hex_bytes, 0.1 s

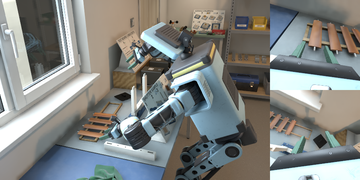R -62 595 1729, -73 67 12, -18 -36 91, 69. L -213 886 1297, -83 50 27, 31 1 95, 63. Base. Camera 914, -1 42 91, 100 3 0

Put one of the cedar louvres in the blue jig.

8008008008008008006077FD7FC8348008008006C6800800800
